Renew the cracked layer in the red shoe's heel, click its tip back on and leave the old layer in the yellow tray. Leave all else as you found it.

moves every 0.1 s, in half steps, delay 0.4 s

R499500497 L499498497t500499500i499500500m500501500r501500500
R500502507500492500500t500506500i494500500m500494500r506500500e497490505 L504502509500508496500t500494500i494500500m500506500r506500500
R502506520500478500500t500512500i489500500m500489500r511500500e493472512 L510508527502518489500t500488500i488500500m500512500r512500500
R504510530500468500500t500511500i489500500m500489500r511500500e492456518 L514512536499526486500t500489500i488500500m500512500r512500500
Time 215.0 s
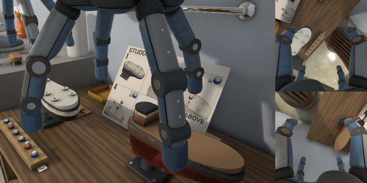C523 R496528310502600505590496543196t500390679i609500679m500609679r391500679e405478353 L434524370500600500565500424195t500610679i610500679m500390679r390500679e352448433

R503510534498464499500t500509500i489500500m500489500r511500500e490456517 L514514536498528483500t500491500i489500500m500511500r511500500
R505510535498464499500t500506500i489500500m500489500r511500500e489482507 L516514532500526484500t500494500i489500500m500511500r511500500
R505510535499464497500t500505500i489500500m500489500r511500500 L517514526500528484500t500495500i489500500m500511500r511500500
R507512532499464497500t500505500i489500500m500489500r511500500 L517516522501528482500t500495500i489500500m500511500r511500500
R505512531500464500500t500507500i489500500m500489500r511500500 L516516521501526482500t500493500i489500500m500511500r511500500
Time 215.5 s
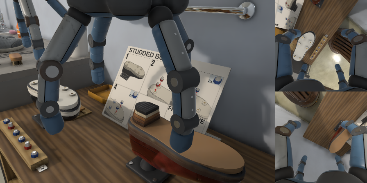C523 R497530315501600505581497559176t500402679i598500679m500598679r402500679e404472355 L437526376508600499552494415175t500597679i597500679m500403679r403500679e347449435

R504512533500466500500t500508500i489500500m500489500r511500500 L517516519500526484500t500492500i489500500m500511500r511500500
R505512535501466498500t500508500i489500500m500489500r511500500e494520490 L518518517498528483500t500491500i488500500m500512500r512500500
R505510535501464498500t500508500i489500500m500489500r511500500e497522489 L518518513498528483500t500491500i488500500m500512500r512500500
R504510533500464500500t500509500i489500500m500489500r511500500e500518493 L516518512500526484500t500491500i488500500m500512500r512500500
R506512534500464500500t500509500i488500500m500488500r512500500e500518493 L516516509500526484500t500491500i488500500m500512500r512500500
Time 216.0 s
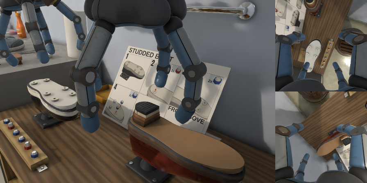C523 R499534326500600503552497585146t500414679i579500679m500579679r421500679e400472355 L443531384524597494523488404145t500586679i579500679m500421679r421500679e335453436

R507512532501464498500t500509500i488500500m500488500r512500500e499506497 L516516509501528482500t500491500i488500500m500512500r512500500
R506510534501464498500t500510500i488500500m500488500r512500500e501478510 L515518506501528482500t500490500i488500500m500512500r512500500
R506510538500466500500t500511500i487500500m500487500r513500500e501478510 L514518504498526483500t500488500i488500500m500512500r512500500
R505512540498466499500t500512500i487500500m500487500r513500500 L516516505498526483500t500488500i487500500m500513500r513500500
R506512538499464497500t500512500i487500500m500487500r513500500 L515516502500528484500t500488500i489500500m500511500r511500500
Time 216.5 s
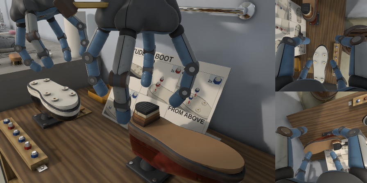C523 R501538337499600503519497598115t500427679i562500679m500562679r438500679e399477353 L448537388536592485494486401113t500572679i561500679m500439679r439500679e327458436

R506510538501464498500t500513500i494500500m500494500r506500500 L513514501500528484500t500487500i494500500m500506500r506500500
R507508539501464498500t500513499i494500499m500494499r506500499 L512512500500528484500t500487500i496500500m500504500r504500500
R507510539500464500500i498500499m500498499r502500499 L511512502500526484500t500496499i494500498m500506498r506500498
R506512538500466500500t500507497i486500495m500486495r514500495 L509512501498526483500t500488496i480500493m500520493r520500493
R506512538501464498500t500502500i499500500m500499500r501500500e508520493 L508510498498528483500t500498500i499500500m500501500r501500500
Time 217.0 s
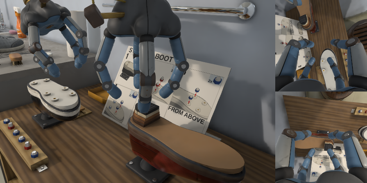C523 R502541347499600501488499599082t500444679i545500679m500545679r454500679e398475353 L452541389544586474468488406081t500555679i545500679m500455679r455500679e323462435

R506514538501464498500t500503501e511522493 L507508500500528484500t500490498i491500497m500509497r509500497
R505516535501466498500 L507506500499526486500t500502502i511500504m500489504r489500504
R507516536501464498500t500503499i495500499m500495499r505500499 L505504499501524487500i508500502m500492502r492500502
R507516532500466500500t500501500i501500500m500501500r499500500 L502502497501518491500
R506516526500472500500 L499500497500508496500
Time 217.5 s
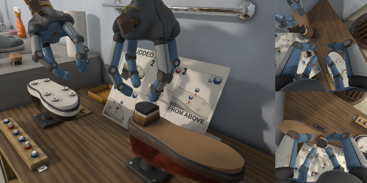C523 R504545360499600500451500587064t500456678i539500678m500539678r461500678e400480351 L455544389548578460441495420057t500541678i535500677m500465677r465500677e320470432

R502510517503482499500 L500498496
R500502504503492499500
hold
R499498497
hold
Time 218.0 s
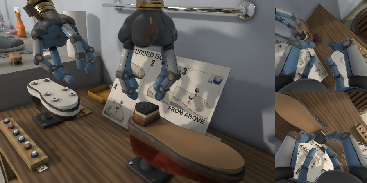C523 R505549369500600499429500571063t500458679i541500678m500541678r459500678e403482351 L456545389548574453430500428066t500543679i542500679m500458679r458500679e320474431

hold
hold
R500498496 L501498494
R501498494
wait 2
Lt500499500i504500500r503500500
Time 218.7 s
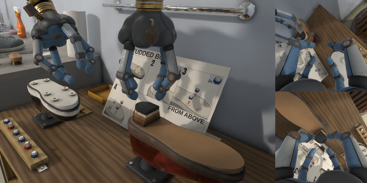C523 R505549369500600500428500569064t500458679i541500678m500541678r459500678e403483350 L456545389548574454431500428066t500543679i543500679m500457679r457500679e320474431

Li511500500r507500501
Lr511500498
Li511500500r516500494
Li509500500r516500493
Lr515500492
Lr515500492
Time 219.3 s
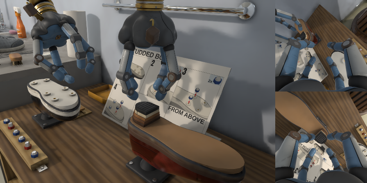C523 R505549369500600500428500569064t500458679i541500678m500541678r459500678e403483350 L456545389548574454431500428065t500542679i549500679m500457679r461500679e320474431

Lr514500491
Lr514500490
Lr513500490
Lr512500489
Lr512500489
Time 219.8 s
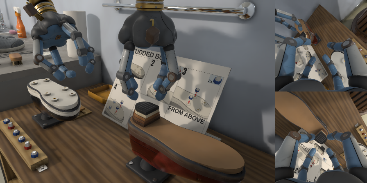C523 R505549369500600500428500569064t500458679i541500678m500541678r459500678e403483350 L456545389548574454431500428065t500542679i559500679m500457679r485500668e320474431

Lr511500488
R499502497t500502500i499500500m500499500r501500500 Lr510500488
R498516499t500504499i495500499m500495499r505500499 Lr510500487
R498532499t500501500i499500500m500499500r501500500 Lr509500487
R499536497500502500500t500505498i494500498m500494498r506500498e506520490 Lr508500487
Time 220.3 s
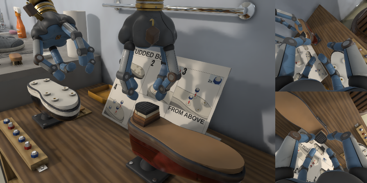C523 R505549369500600500428500569064t500458679i541500678m500541678r459500678e403483350 L456545389548574454431500428065t500542679i560500679m500457679r504500652e320474431

R501532498t500499501i501500501m500501501r499500501 Lr507500487
R499528497 Lr507500486
R499522497t500497501 Lr506500486
R499512497 Lr505500487
Ri501500500
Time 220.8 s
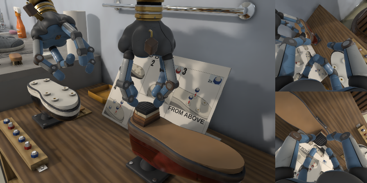C523 R505556369500600500429500570055t500462678i537500677m500537677r463500677e403486349 L456545389548574454431500428065t500542679i560500679m500457679r518500633e320474431

hold
hold
hold
R502500497t500505500i495500500m500495500r505500500
R502500497498498499500
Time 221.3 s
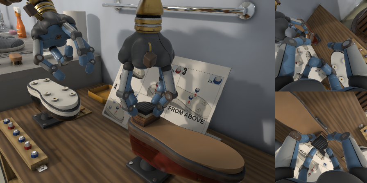C523 R505560369500600500429500570060t500460679i540500679m500539679r461500679e403487348 L456545389548574454431500428065t500542679i560500679m500457679r526500615e320474431

Rt500505500i495500500m500495500r505500500
Rt500505500i495500500m500495500r505500500
Rt500505500i495500500m500495500r505500500
Rt500499500i495500500m500500499r505500500
Rt500506498i492500497m500491497r508500497
Rt500517492i477500488m500475488r524500488
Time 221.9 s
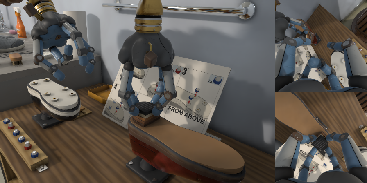C523 R505560369500600499428501569051t500465679i535500679m500535679r465500679e403487348 L456545389548574454431500428065t500542679i560500679m500457679r526500614e320474431

Rt500528485i463500477m500461477r538500476
Rt500530483i460500474m500458474r541500473
hold
R499494497
R499484497m499459474
R499470497503500499500
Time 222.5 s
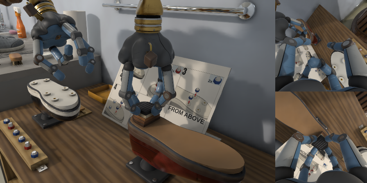C523 R505560369500600499428501569046t500468679i531500678m500533679r468500679e403488348 L456545389548574454431500428065t500542679i560500679m500457679r526500614e320474431

R501460494504500498500
R505458487503500495500 L503498495
R517448471508500486500e486502496 L520502489
R527440453512500479500e479514488 L539504481
R537440436515500474500t500528484i462499476m496459474 L563508472502500501500
R546444425519500472500 L583510465
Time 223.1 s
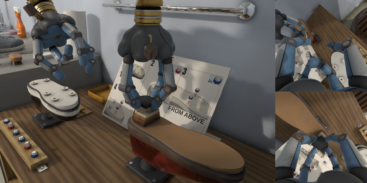C523 R505555369501600501428500569045t500468678i531500678m501533678r468500678e402485349 L456545389548574454431500428065t500542679i560500679m500457679r526500614e320474431

R551454416519500472500 L592512461502500501500
R552462415517502471500e504538477 L597512461503500502500
R552466415517502471500e511544474 L597512461
R552466415517500471500e518540473 L595510460
R548468417517500471500m495459474r541502474e523536476 L590508464503498499500
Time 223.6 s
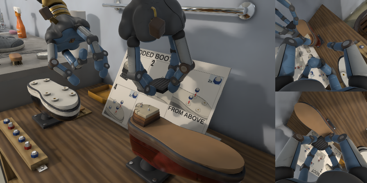C523 R514539356522597513429507570045t500468678i531500678m502532678r468499678e396488346 L470547383548575453430500428065t500542679i560500679m500457679r526500614e335475430

R543470426515500474500e525534477 L580510466
R532478445511500481500e522526483 L559506474503498499500
R521486464507502488500e516516488 L536504486
R507492483504502493500 L515500495
Rm494459474 L502498497
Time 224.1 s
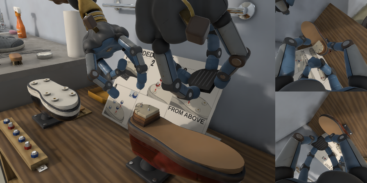C523 R529529334547584528432515572045t500468678i531500678m502533678r468499678e399499339 L496551373546576454430499429065t500542679i560500679m500457679r526500614e363475421

hold
L498498499500500500500
hold
hold
hold
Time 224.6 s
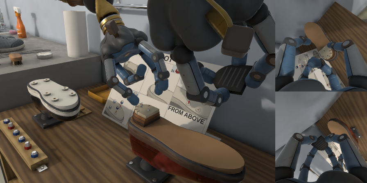C523 R535525325556577533434517573045t500468678i531501678m501533678r468500678e402503336 L505552369546576455430500428065t500542679i560500679m500457679r526500614e372475417

Ri462498477m493459474
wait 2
R497498498
Ri463497477r541503473 L496496500
hold
R498498499 L498498499
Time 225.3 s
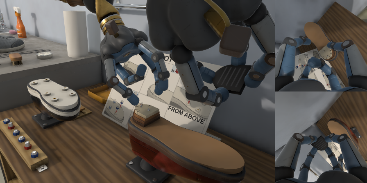C523 R535525325556577532434517573045t500468678i530501678m501533678r468499679e402503336 L505552369546577455430500428065t500542679i560500679m500457679r526500614e372475416

hold
hold
L496514500
L495530501
Rm493459474r541504473 L496532500
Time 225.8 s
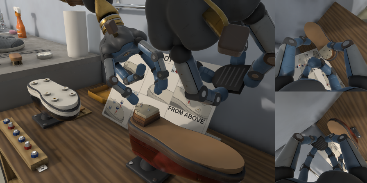C523 R534525325556577532434517573045t500468678i530501678m501533678r468499679e402503336 L505552369546577455430500428065t500542679i560500679m500457679r526500614e372475417

L497528498
L498524499
L498520499
Ri464497478m492458473r542504473 L497512498
hold
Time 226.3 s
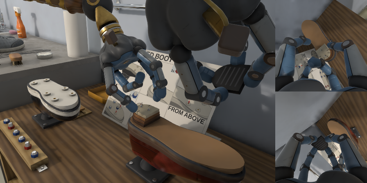C523 R534525325556577532434517573045t500468678i530501678m501533679r468500679e402503336 L505559370546576455430499428065t500542679i560500679m500457679r526500614e372478415

L498498499
hold
Lt500490500m500508501
hold
Lm500509500
hold
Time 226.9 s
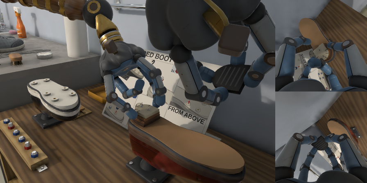C523 R534525325556577532434517573045t500468678i530501678m500533679r468500679e402503336 L505562370546576455430500428065t500542679i560500679m500457679r526500614e372480414

Lt500497499m500505499
Ri465496479r542505473 Lt500496499m500507498
Lt500495498m500510497
Lt500494497m500512495
Lt500493497m500513495
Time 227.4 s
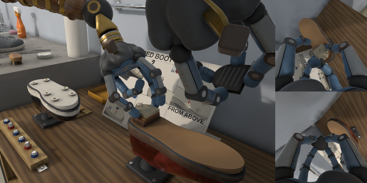C523 R534525325556577532434517573045t500468678i530500678m500533678r468500679e402503336 L505562370546577455430500428048t500533680i560500679m500465680r526500614e372480414

Lt500492496m500514494
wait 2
L498486499
L498474499
L497470498
L498474496
L499484497
L499492497
hold
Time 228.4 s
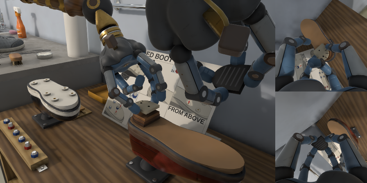C523 R534525325556577532434517573045t500468678i530500678m500533679r468500679e402503336 L504558370546577455430500428047t500533679i560500679m500467679r526500614e372478415

Ri466496480m491458473r542505472
L496498500
L482498508500494500500
L461498519501486503500
L439498534501478503500
L421498544500470504500
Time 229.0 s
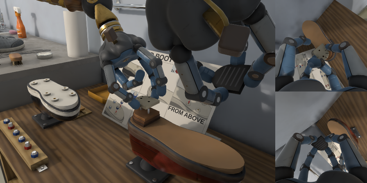C523 R534525325556577532434517573045t500468678i530500678m500533679r468500679e402503336 L504556370546577455430500428047t500533679i560500679m500467679r526500614e372477416

L415498555500468504500e410494536
L418496561500466504500e411496529
L427498566499466506500e418498522
L434500573500466507500e426500515
L442500580500466507500
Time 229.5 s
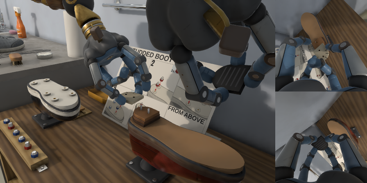C523 R534525325556577532434517573045t500468678i530500678m500533679r468500679e402503336 L490556379552578465446498416047t500533679i560500679m500467679r526500614e352474426

L448500585499466506500
L458500589499466506500
Ri467495481m490458473r542506472 L464502590501466505500
L469508593503466506500
L476516593501466505500
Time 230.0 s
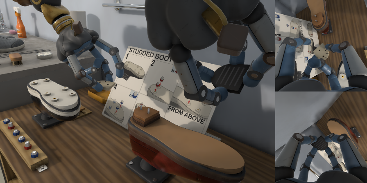C523 R534525326556577532434517573045t500468678i530500678m500533679r468500679e402503336 L472556401557581483477496403047t500533679i560500679m500467679r526500614e330474431

L482524591501466505500
L486530591501464505500
L493538588501464505500
L499546585501466505500
L503552583501466505500
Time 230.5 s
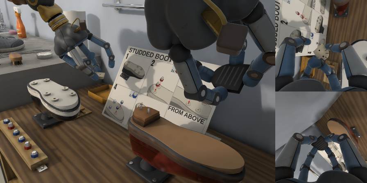C523 R534525326556577532434517573045t500468678i530500678m500533679r468500679e402503336 L463558426556583500507495400047t500533679i560500679m500467679r526500614e323474431

L507552580501464505500
L508554581503464506500
L509554579503466506500
L508550574504466505500
L506544566502470504500
